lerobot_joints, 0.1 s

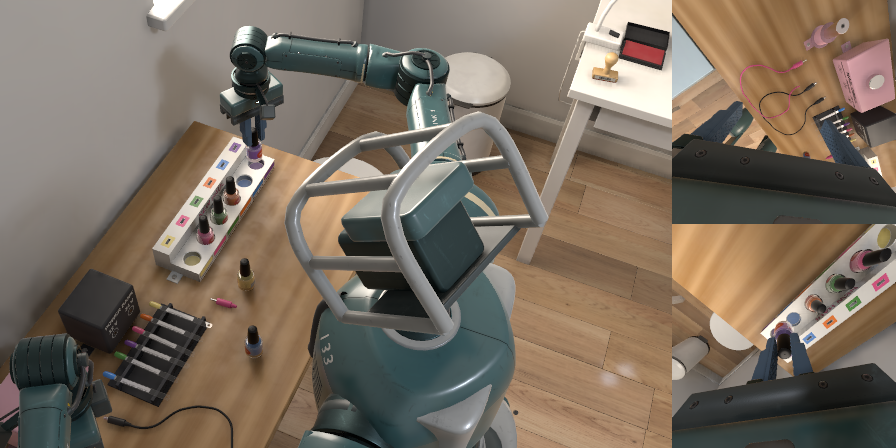R joints 91 71 -88 87 91 -93 -131, 460 -450 151, 0 2 -100, 54 84 1, 19. L joints 110 57 -92 116 -73 98 -74, 388 228 244, -1 -1 -100, 71 -70 0, 110. Torso joints 365. Base. Camera -20 518 1234, 19 -60 -78, -94 -35 5
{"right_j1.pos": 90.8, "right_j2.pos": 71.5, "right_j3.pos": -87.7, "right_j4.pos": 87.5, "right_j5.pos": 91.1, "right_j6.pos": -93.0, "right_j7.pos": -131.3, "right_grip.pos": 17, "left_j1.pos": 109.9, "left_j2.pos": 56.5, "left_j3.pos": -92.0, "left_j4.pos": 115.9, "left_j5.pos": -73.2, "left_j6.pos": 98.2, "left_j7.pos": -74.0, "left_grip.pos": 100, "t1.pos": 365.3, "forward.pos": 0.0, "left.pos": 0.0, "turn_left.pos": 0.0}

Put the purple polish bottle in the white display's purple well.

{"right_j1.pos": 87.6, "right_j2.pos": 70.4, "right_j3.pos": -88.1, "right_j4.pos": 79.6, "right_j5.pos": 89.8, "right_j6.pos": -89.5, "right_j7.pos": -137.5, "right_grip.pos": 0, "left_j1.pos": 109.9, "left_j2.pos": 56.6, "left_j3.pos": -92.0, "left_j4.pos": 115.9, "left_j5.pos": -73.2, "left_j6.pos": 98.2, "left_j7.pos": -74.0, "left_grip.pos": 100, "t1.pos": 365.3, "forward.pos": -0.1, "left.pos": 0.0, "turn_left.pos": 0.0}
